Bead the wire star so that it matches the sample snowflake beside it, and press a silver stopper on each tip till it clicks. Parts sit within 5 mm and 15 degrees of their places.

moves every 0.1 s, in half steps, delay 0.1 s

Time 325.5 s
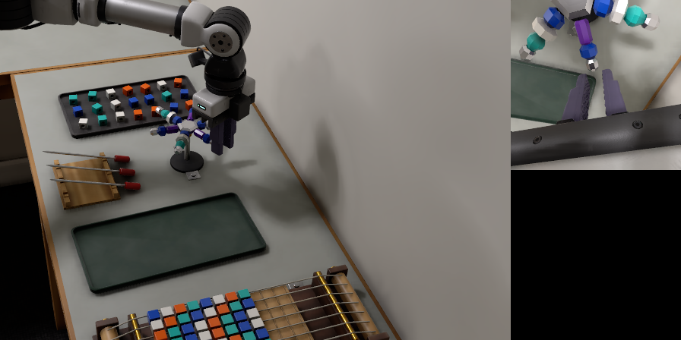C539 R498713521500600500564500577018e409651535

R500500500500500500482
hold
hold
hold
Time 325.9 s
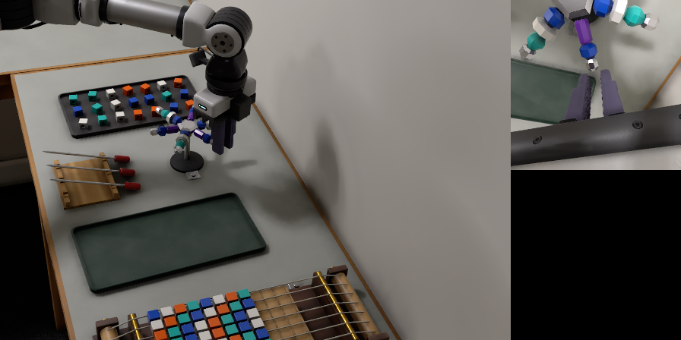C539 R498713521500600500564500577007e409651535

hold
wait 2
R496500503
R491500508
R486500511
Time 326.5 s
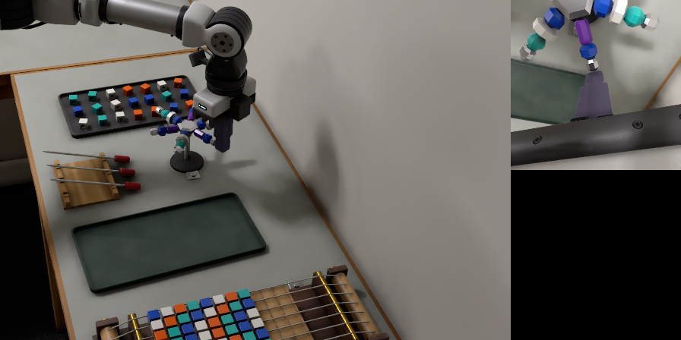C539 R498713521500600500564500577000e408651535

R484500513
R479500518
R475500522
R473502523
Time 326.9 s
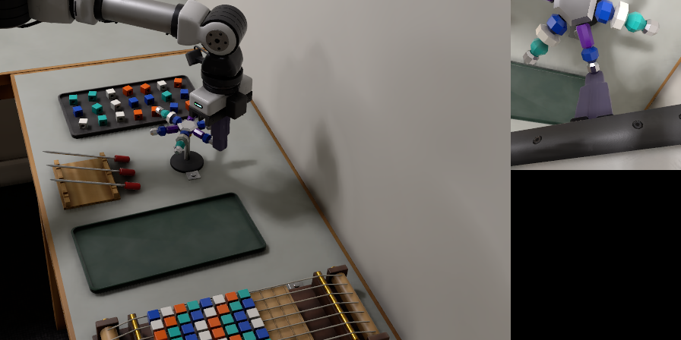C539 R497712522502600499565500576000e407651536

R475502520
R486502512
R495502507
R498502502
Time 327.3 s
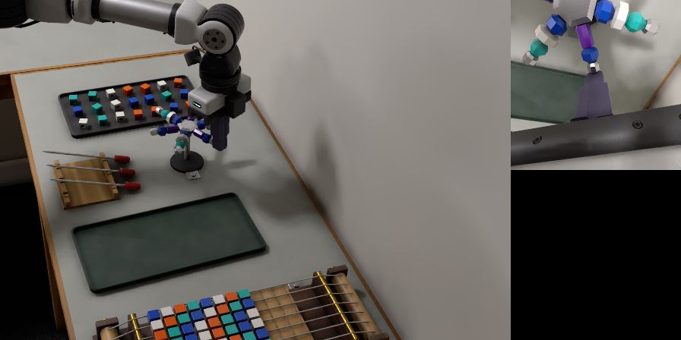C539 R497712522503600498565500576000e406651536

R502502502503498506518
R500500502
hold
hold
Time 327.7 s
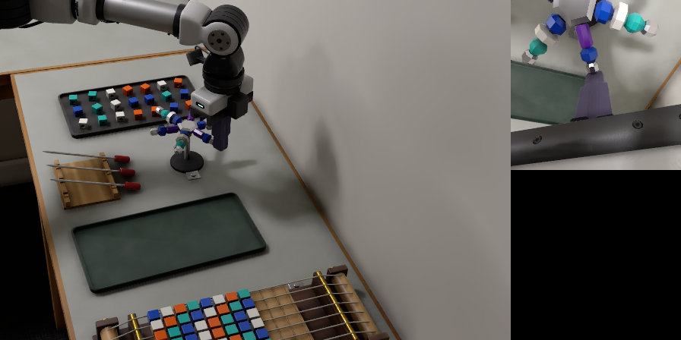C539 R497713522500600499564500577000e408651536

R500500500
hold
R500500500
R493500505
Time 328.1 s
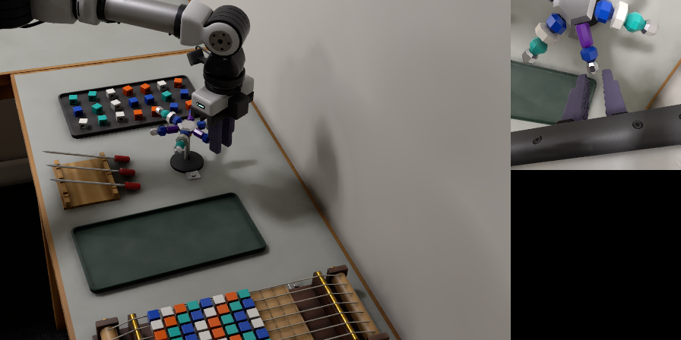C539 R498713522500600500564500577018e408651535

R486500511
R486500512
R489500510
hold
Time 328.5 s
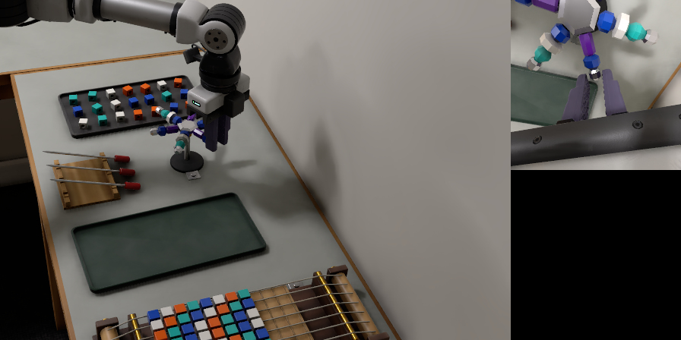C539 R495713524500600500564500577018e406651536

hold
R500500500500500500482
hold
hold
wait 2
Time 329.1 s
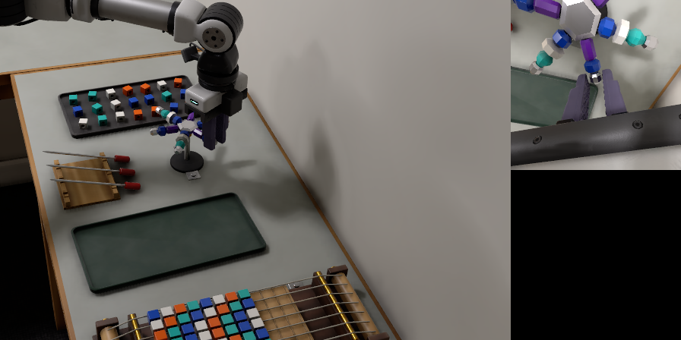C539 R495713524500600500564500577018e405651537

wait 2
R502500498
R503500495
R505500495
hold
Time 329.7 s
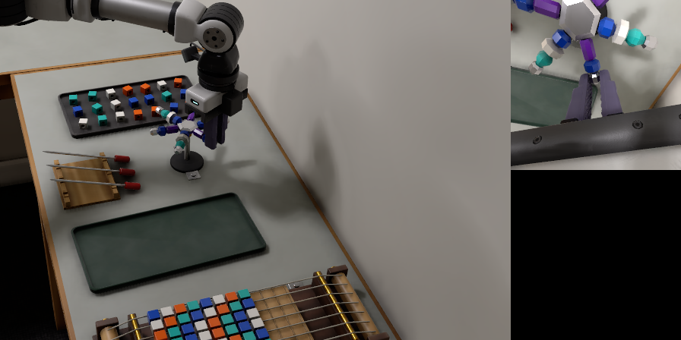C539 R495713524499600500564500577012e406650537

hold
R503500495500500498510
R503500495500500498506
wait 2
R505500495
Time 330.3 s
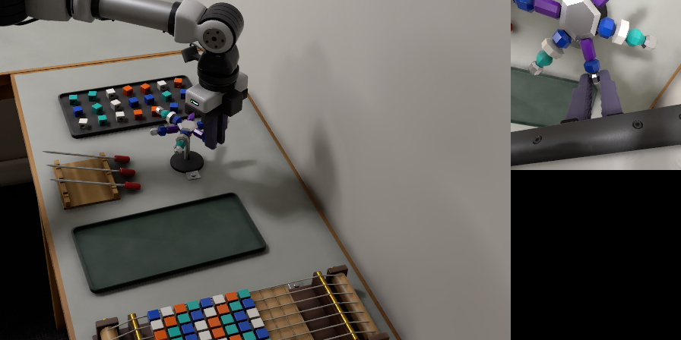C539 R495713524500600500563500577012e406650537

hold
R500492500
R500478500
R499454496
